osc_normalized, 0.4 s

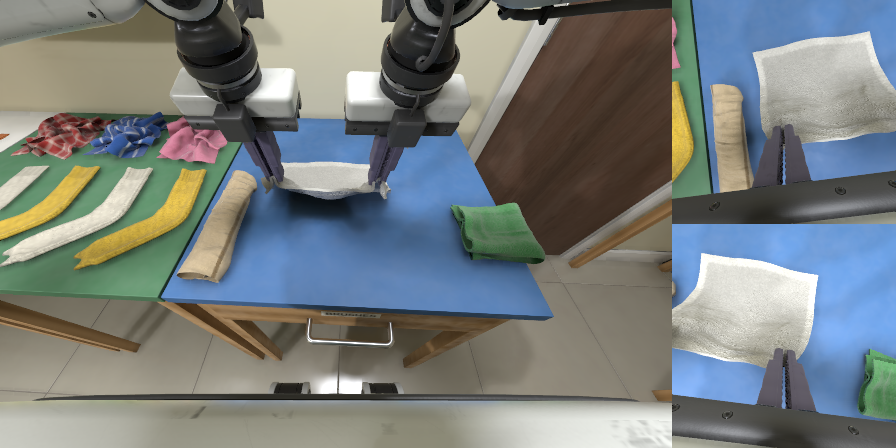R 454 -70 924, 28 3 -96, 2 -100 -3, 5. L 461 107 926, 28 -2 -96, -5 -100 1, 5. Base. Head 0 52. Camera 145 0 1181, 62 0 -78, 0 -100 0

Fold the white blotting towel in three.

[-0.275, 0.011, -0.043, 0.006, 0.176, 0.000, 0.89, -0.276, 0.010, -0.045, 0.009, 0.169, 0.000, 0.90, 0.000, 0.000, 0.000, 0.000, 0.000]
